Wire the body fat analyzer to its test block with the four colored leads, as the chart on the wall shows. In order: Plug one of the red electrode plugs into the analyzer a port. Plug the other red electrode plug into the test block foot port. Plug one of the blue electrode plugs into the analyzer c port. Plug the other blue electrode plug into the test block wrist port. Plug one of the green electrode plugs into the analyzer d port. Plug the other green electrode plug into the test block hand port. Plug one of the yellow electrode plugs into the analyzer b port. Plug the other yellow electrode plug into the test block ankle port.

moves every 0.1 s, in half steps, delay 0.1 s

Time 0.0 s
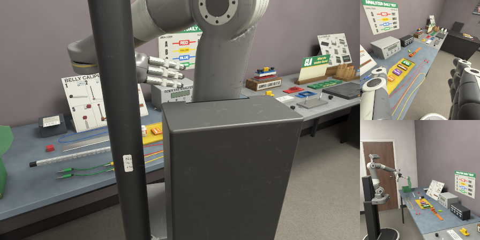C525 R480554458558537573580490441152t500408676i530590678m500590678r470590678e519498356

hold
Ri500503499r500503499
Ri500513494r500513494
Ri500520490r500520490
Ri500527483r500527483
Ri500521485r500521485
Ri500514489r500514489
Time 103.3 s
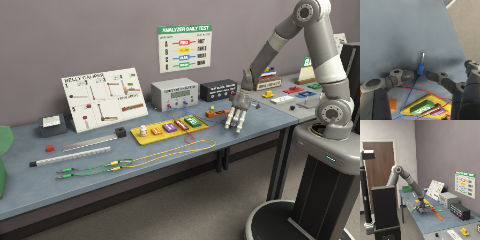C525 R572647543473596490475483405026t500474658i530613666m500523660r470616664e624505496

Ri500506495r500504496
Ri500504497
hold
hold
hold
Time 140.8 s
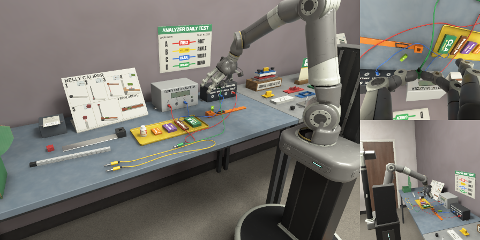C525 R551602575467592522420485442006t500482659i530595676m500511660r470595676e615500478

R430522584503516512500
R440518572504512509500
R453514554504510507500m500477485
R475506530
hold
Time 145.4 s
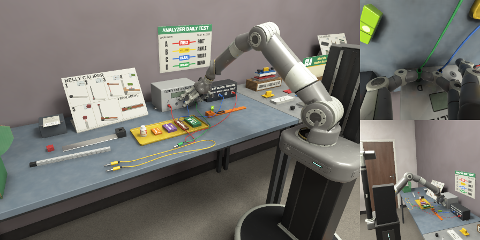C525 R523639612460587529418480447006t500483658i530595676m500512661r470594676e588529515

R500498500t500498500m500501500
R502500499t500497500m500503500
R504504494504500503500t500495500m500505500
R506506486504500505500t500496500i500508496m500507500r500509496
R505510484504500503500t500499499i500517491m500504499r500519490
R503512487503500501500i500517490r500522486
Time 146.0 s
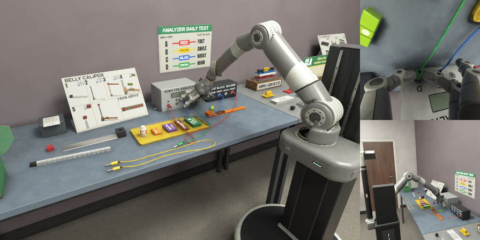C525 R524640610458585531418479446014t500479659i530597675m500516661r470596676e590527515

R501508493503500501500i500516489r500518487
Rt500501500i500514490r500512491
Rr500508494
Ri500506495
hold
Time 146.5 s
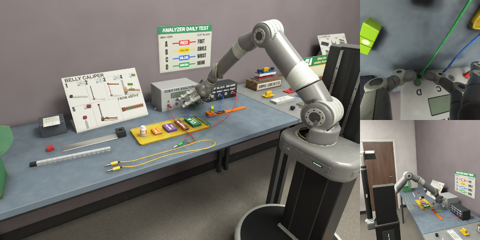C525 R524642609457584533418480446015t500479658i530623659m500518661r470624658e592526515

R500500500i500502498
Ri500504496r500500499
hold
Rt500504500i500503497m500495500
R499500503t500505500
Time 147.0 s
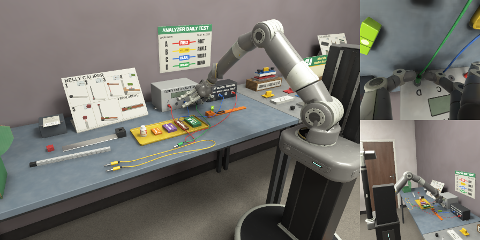C525 R524642609457584532418480446015t500479658i530622659m500518661r470621660e592526515

R497500504t500505500m500494500
Rt500504500i500503497m500494500
R498500501t500498500m500494500
Rt500499500m500498499
Rt500508495i500502498m500488492r500504497
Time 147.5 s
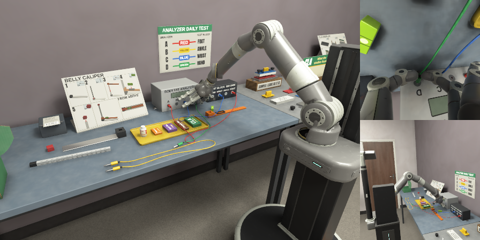C525 R524642609457584532418479446005t500483658i530621660m500511661r470619662e591527515

Rt500515491i500499501m500478484r500500499
Rt500520488i500495504m500472479r500496503
R497500504i500493505r500492506
R495498507500500500500i500492506m500473480r500492506
R492496511i500492505m500472480r500492505
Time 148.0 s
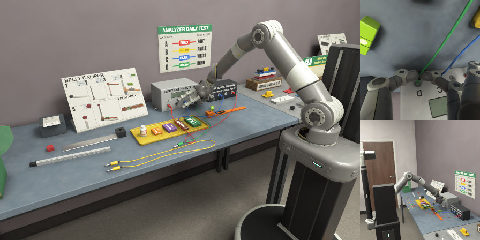C525 R524642609458585532418479447001t500485657i530614666m500509659r470615665e591527515

R489494514i500492505r500492505
R488494517i500493504r500492505
R487494520t500518489i500493504r500492505
R489496519i500493504r500492505
R490494516
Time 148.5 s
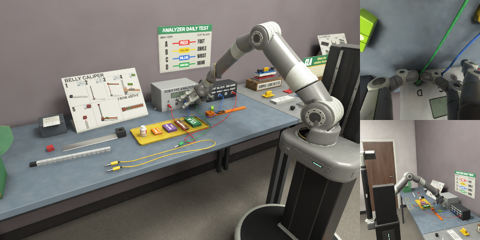C525 R523642611458585532418479447000t500485657i530603673m500509659r470603673e589529516

hold
hold
R496496506
R498498501
R501498497
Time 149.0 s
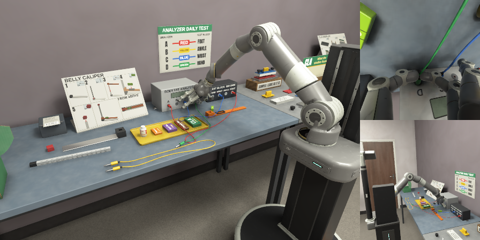C525 R523642612458585532418479447000t500485657i530599675m500509659r470600674e590529517

R503500496
Rt500519488i500498500m500472479r500499500
hold
Ri500498501r500499500
Ri500497501r500498501
Ri500498501
R499500498t500512492i500506497m500481486r500505497
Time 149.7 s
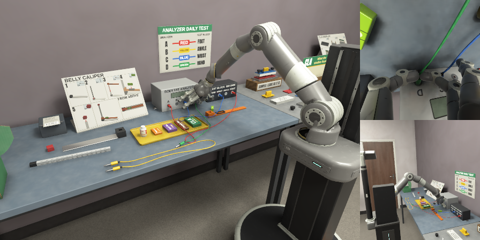C525 R523643612458585532418479447000t500486658i530595676m500509660r470598675e590529516

R500500500t500499498i500517491m500499496r500511494
Rt500489501i500522487m500513500r500522486
Rt500488502i500519488m500515501r500522484
R500500500t500488503i500513490m500515502r500513490
R500498500t500495500i500508493m500507501r500507494
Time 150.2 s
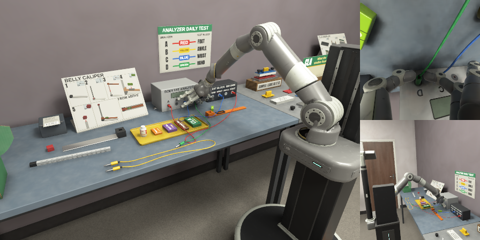C525 R523643612458585532418479447021t500477658i530619662m500521660r470620661e590529517

R501494497m500501500
R505488493
R508476485i500503497
R509462478502498499500
R505450455505490493500t500501500i500503497
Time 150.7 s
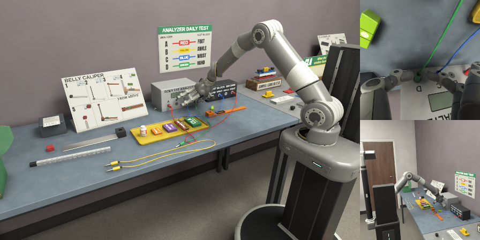C525 R524639610457584533418480446027t500474658i530622659m500524660r470625657e591527515

R501446428509478487500
R493446403514466480500
R488452390518456473500
R483458384519452471500
R482460382519452471500
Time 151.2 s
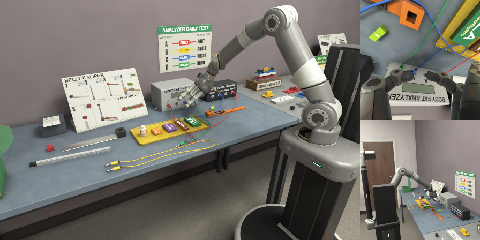C525 R523625586462587532436501423026t500474658i530622659m500524660r470625657e596513497

R479462384516452474500
R471464383512450479500
R470468383510448484500
R467470383509446487500
R467474383506444486500
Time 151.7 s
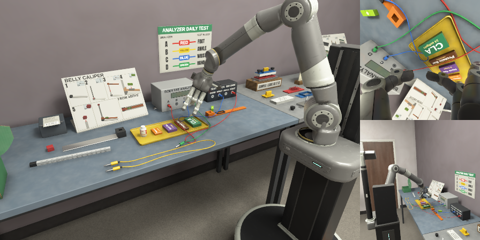C525 R516615554464589528480522405026t500474658i530622659m500524660r470625657e603504478

R466484385502444486500
R470510394488444486500
R477530409477446485500e473512518
R485530438478460491500e471514523
R490520462485476496500e485510523
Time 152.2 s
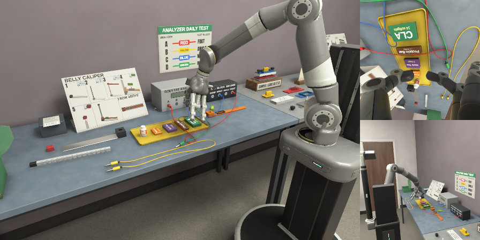C525 R509616526467594504532515406026t500474658i530622659m500524660r470625657e606502475

R497516475487484497500e493508532
R496516482488486499500e503508543
R496516482488488499500e509510549
R497512481490488498500e511512550
R497512479490488498500e509512551
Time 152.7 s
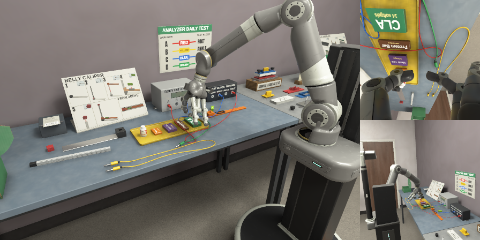C525 R508621518470595488547504412026t500474658i530622659m500524660r470625657e605505487

R495514480490488498500e507514550
R494516478488484499500e508520558
R494520470485480501500e514532578
R494524465483478502500e514544593
R491524464481476503500e512554597
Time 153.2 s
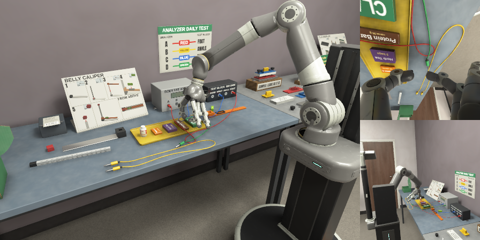C525 R507626510474592472561494421026t500474658i530622659m500524660r470625657e608513506

R493524463481476503500e510560593
R495524467484480503500e508564585
R497514479488488503500e505544555
R498504492e502518521
hold
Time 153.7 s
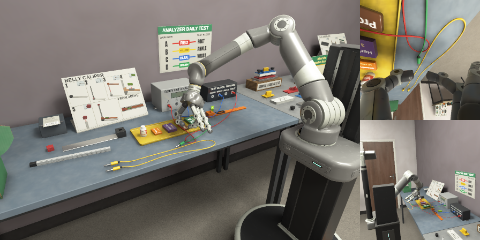C525 R506630503477588458572486432026t500474658i530622659m500524660r470625657e609524523

hold
hold
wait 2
R496518493500498500500
R492538488
R488554484500496500500
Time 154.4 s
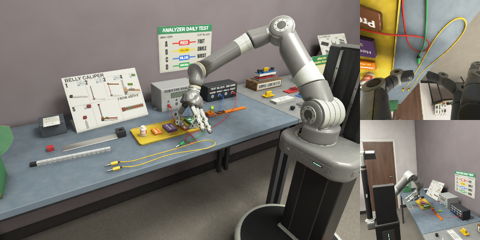C525 R506632503477588458572486432026t500474658i530622659m500524660r470625657e609525524

R489560483
R492552484
R494538487500500500500
R496526493
R497518495
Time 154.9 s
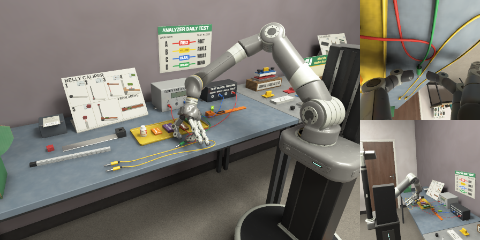C525 R503645499478588457574486434026t500474658i530622659m500524660r470625657e602532527

R498510496
hold
hold
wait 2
Rt500504500i500503497m500495500
hold
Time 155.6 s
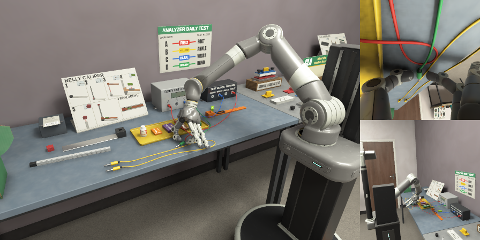C525 R502648498478588457574486434025t500475658i530622659m500523660r470625657e600534528

Rt500504500m500495500
Rt500503500i500503497m500495500
Rt500503500m500495500
Rt500503500m500495500
Rt500504500m500495500
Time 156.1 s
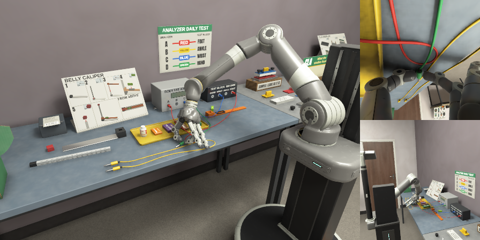C525 R502648498478588457574486434013t500480658i530621660m500516660r470625657e600534528

Rt500504500m500495500
Rt500504500m500495500
Rt500501500m500498500
Rt500504497i500502498m500491495r500498501
Rt500510493i500499501m500483489r500495504
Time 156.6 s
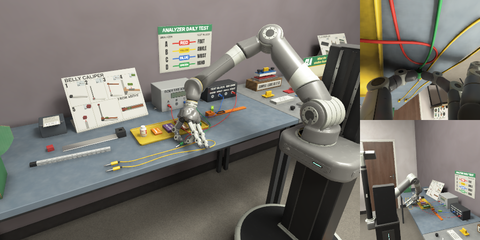C525 R502648498478588457574486434006t500483659i530621660m500512661r470625657e601533528

Rt500514491i500495504m500477484r500493506
Ri500493505r500492506
Rt500515491i500492506m500476484r500492506
Ri500492505r500492506
Ri500492505r500492505
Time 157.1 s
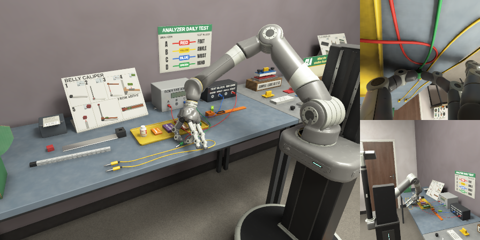C525 R502648498478588457574486434006t500483659i530612667m500512661r470614665e601533528

Ri500493504r500492505
Rt500516490i500493504m500476484r500492505
Ri500493504r500492505
R500496500i500493504r500492504
R500488500
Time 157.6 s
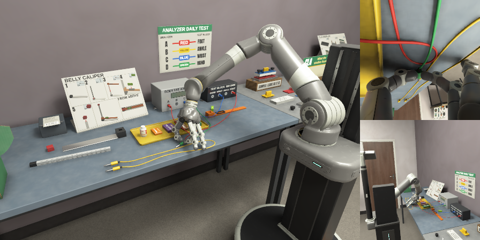C525 R503648498479588457574485434006t500483659i530605671m500512661r470602673e600534528

R498476501
R499462498i500496502m500475484r500497501
R510448506504506498500
R530434521511520495500
R549432536519532493500
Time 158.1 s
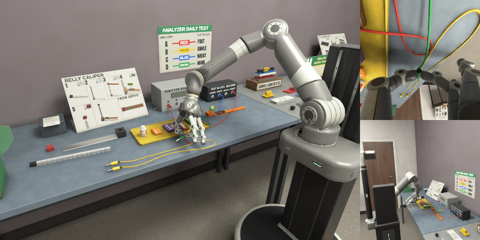C525 R504638499478589460571487430005t500482659i530598675m500511661r470595676e604528524

R560442544523538493500e561416415
R563452547524542495500
R566456548523544497500
R566454548524544499500
R566456548525544501500
